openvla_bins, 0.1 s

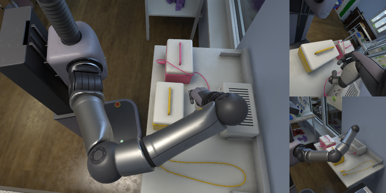R 157 37 610, 5 50 86, -21 -84 50, 12, tips 15 22 90, 14 57 91, 5 37 62, -8 34 55. Base. Camera 746, -4 -42 -91

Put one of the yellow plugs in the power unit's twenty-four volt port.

127 129 127 129 128 128 38 128 128 128 128 128 128 128 128 128 128 128 128 113 118 128
